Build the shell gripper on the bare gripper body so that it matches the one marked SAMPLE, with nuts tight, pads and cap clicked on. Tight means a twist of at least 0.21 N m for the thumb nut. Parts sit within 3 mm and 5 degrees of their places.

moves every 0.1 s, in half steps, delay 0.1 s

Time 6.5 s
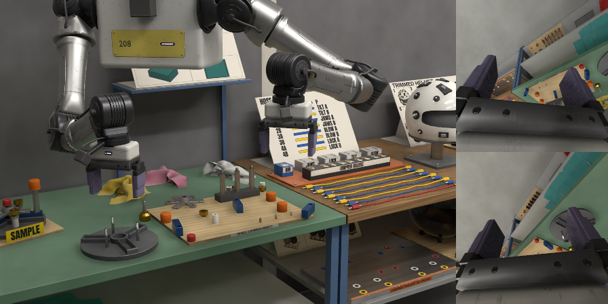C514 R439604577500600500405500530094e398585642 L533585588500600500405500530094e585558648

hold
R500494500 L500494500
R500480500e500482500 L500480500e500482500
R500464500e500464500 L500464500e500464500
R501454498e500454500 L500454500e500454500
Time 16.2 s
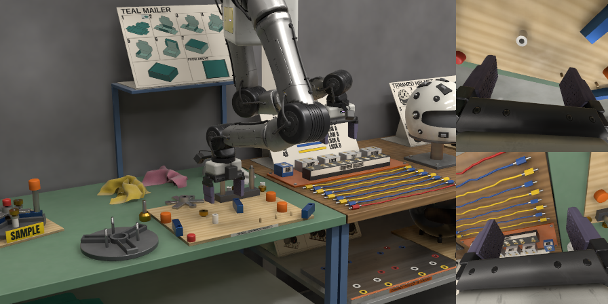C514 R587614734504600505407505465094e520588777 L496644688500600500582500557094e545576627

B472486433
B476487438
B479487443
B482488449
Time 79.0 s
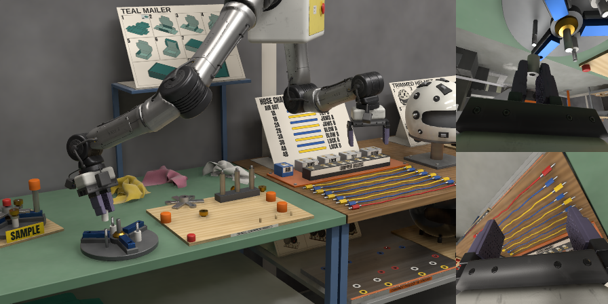C514 R606614721505600503400505504094e561588787 L418640640529592473570499572016e474557631

L500518500
hold
hold
hold
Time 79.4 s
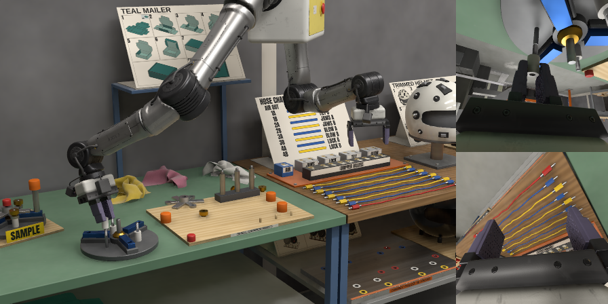C514 R606614721505600503400505504094e561588787 L418643640529591472570500571016e473560635

hold
L502502501
L502504501
L502510501
L502518501
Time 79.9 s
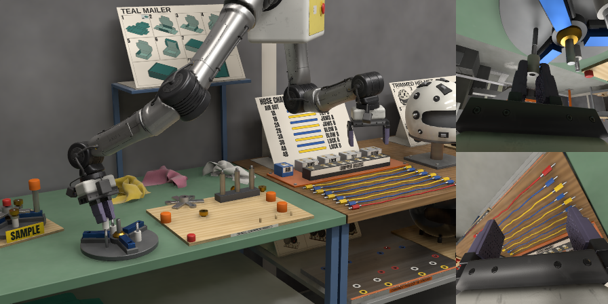C514 R606614721505600503400505504094e561588787 L418644640529591472570500571016e473560635

L500530500
L500540500
L502546501
L502544501
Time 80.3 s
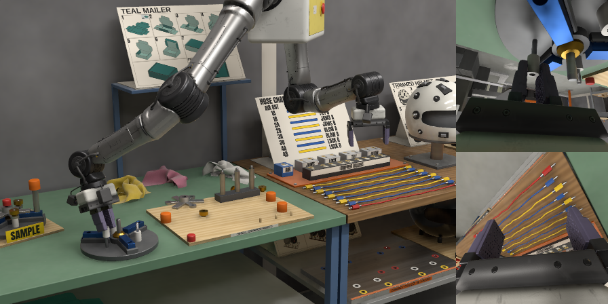C514 R606614721505600503400505504094e561588787 L418651640529591472570500571016e472562640

L502536501
L502524501
L501512498
hold
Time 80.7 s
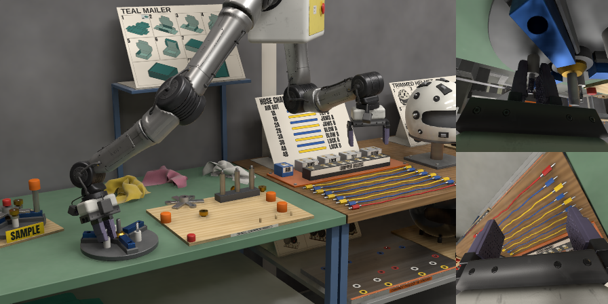C514 R606614721505600503400505504094e561588787 L418657640529591472570500571016e470565646

hold
L503502499500500500515
L503502499500500500509
hold
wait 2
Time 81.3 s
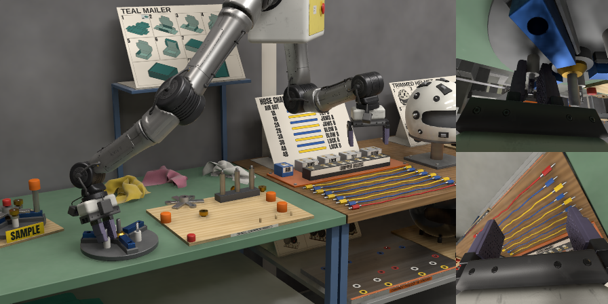C514 R606614721505600503400505504094e561588787 L418657640529591472570500571023e469565647

hold
L498496499
L498484499
L500470500
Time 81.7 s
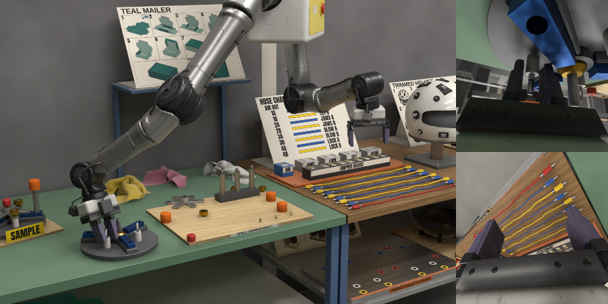C514 R606614721505600503400505504094e561588787 L418657640529591472570500571025e469565647

L500452500
L502440504
L510438525502498501500
L525446555504498505522
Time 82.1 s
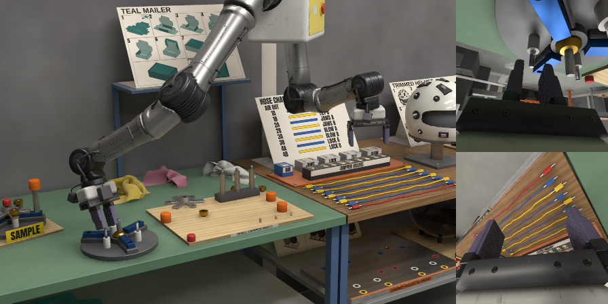C514 R606614721505600503400505504094e561588787 L419646641529592472570500571025e473562638

L540462588507498507500
L551480609511496509500
L556494619511496509500
L555502621511496509500
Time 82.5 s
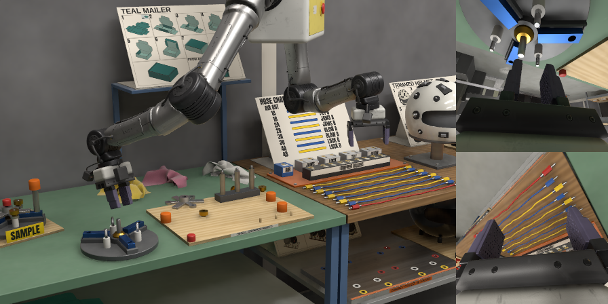C514 R606614721505600503400505504094e561588787 L427639659523595477569500573034e480561632

L554508622513496510500
L553512620512496512500
L556516619510496511500
L553518620510496511500
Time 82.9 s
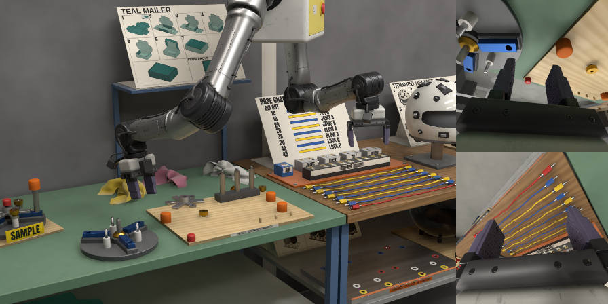C514 R606614721505600503400505504094e561588787 L439641684516598485567500574047e486568636

L552520619512496512500
L552522619512496512500
L555526616510496511500
L552528614510498511500
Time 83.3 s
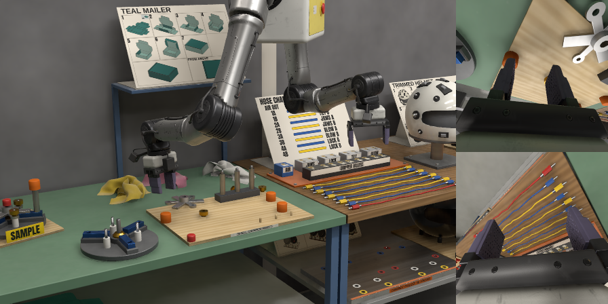C514 R606614721505600503400505504094e561588787 L450645709508599493564500576047e493577647

L549532608508498510500
L541534593508498510500
L530532565506498506500
L517526537504498505500
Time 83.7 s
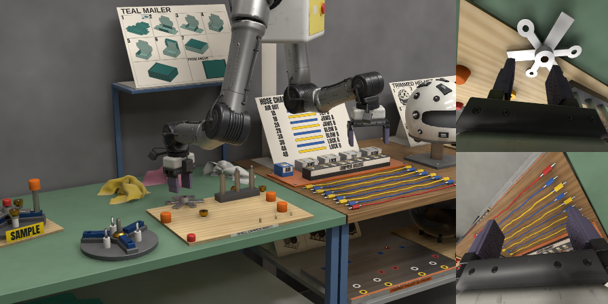C514 R606614722505600503400505504094e561588787 L460652731501600499563500577047e499584662

L506516513
hold
hold
hold
hold
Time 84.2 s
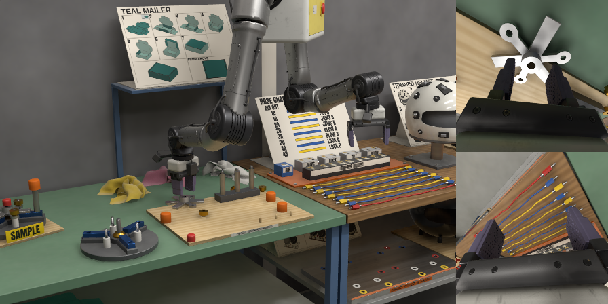C514 R606614721505600503400505504094e561588787 L462655734500600500563500578047e501585666

L498512499
L498526499498500499500
L500530500
L499526502
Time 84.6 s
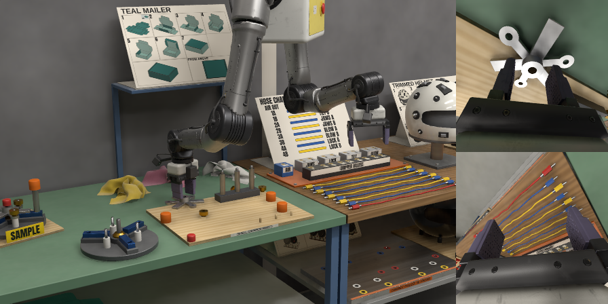C514 R606614721505600503400505504094e561588787 L461658733500600499563500578047e501586667

L500516500
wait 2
L500500500500500500460
L500500500500500500460
L500500500500500500460
hold
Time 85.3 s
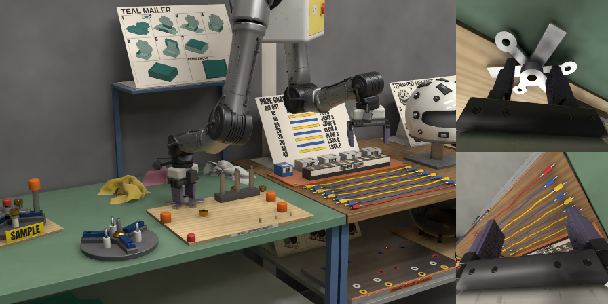C514 R606614721505600503400505504094e561588787 L461661734500600500563500578047e500586668

L500500500500500500460
L500500500500500500463
hold
hold
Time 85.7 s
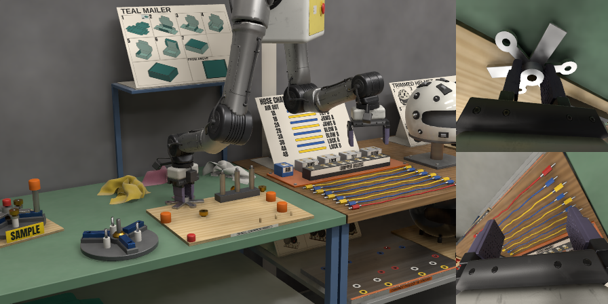C514 R606614721505600503400505504094e561588787 L461661734500600500563500578030e500586668

L500498500
L500486500
L500476500
L500480500
L500492500
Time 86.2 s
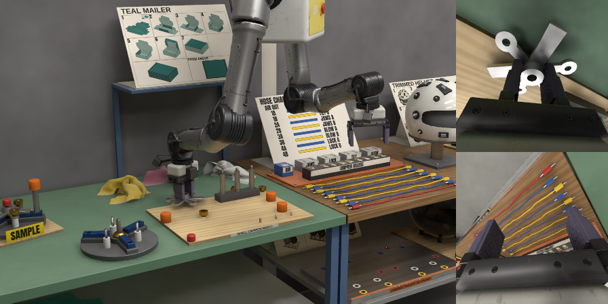C514 R606614721505600503400505504094e561588787 L461658734500600500563500578030e501586667

hold
hold
L497482493500498500500
L492466483500494500500e493492472
L478452451500484500500
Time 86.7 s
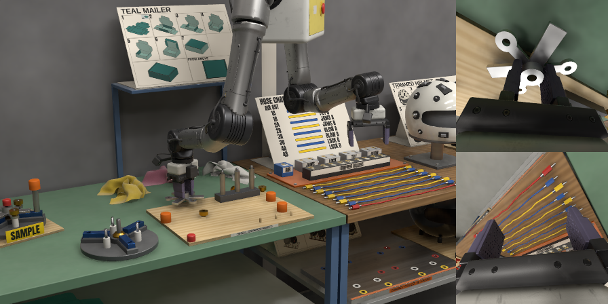C514 R606614722505600503400505504094e561588787 L461656733500600500562500578030e501586666

L462444420500474500500
L453444396500468500500
L447450388500464500500
L446460385500462500500
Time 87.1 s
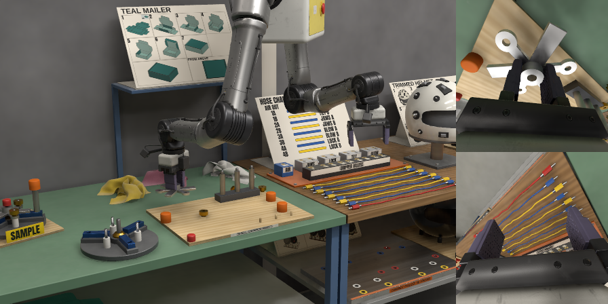C514 R606614721505600503400505504094e561588787 L454645718500600500548500588030e500581653

L445466379500462500500
L446470378500460500500
L443474378498460499500
L443480378497460501500
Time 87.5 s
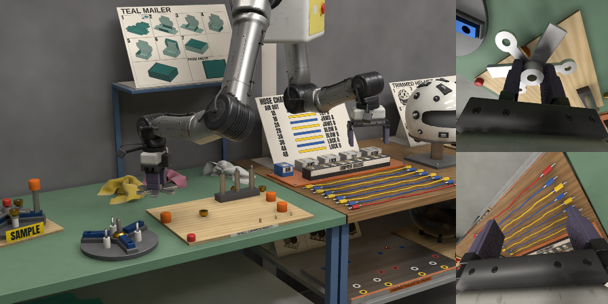C514 R606614721505600503400505504094e561588787 L443638693501600500522499598030e501574638

L443486378499462502500
L444494377499460502500
L445504379500462500500
L456520403500468500500
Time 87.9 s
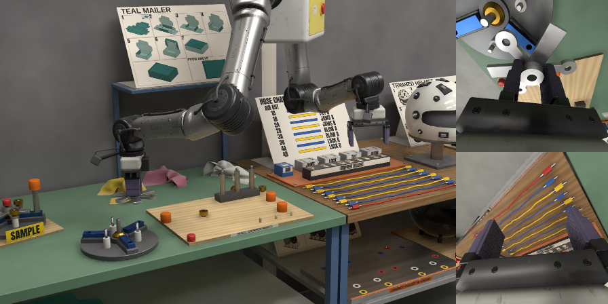C514 R606614721505600503400505504094e561588787 L431635667500600500493500600030e500568629

L468534429499478502500
L484536465499488502500
L495530490
L501516503
